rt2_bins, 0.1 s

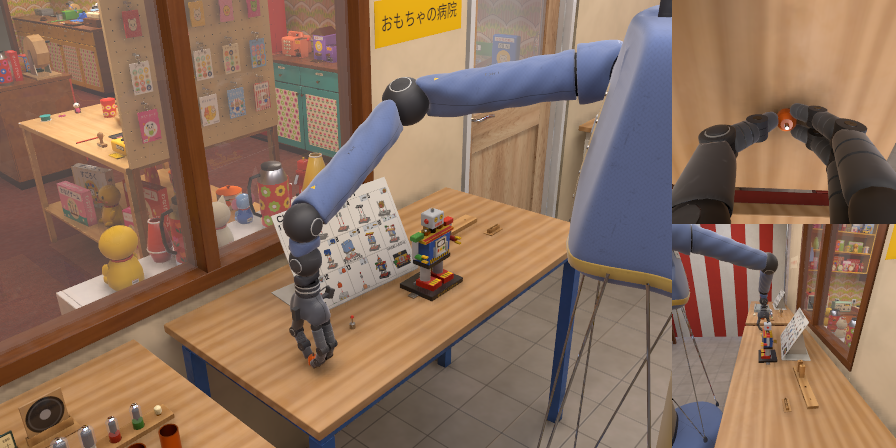R 722 232 26, 0 0 -100, -95 31 0, 15, tips 0 -18 176, 15 17 178, -15 20 178. Base. Camera 20 1373 1000, 43 -80 -42, -89 -46 -5

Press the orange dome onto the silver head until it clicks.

0 127 125 140 128 128 128 255 128 128 128 128 128 128 128 128 128 128 128 128
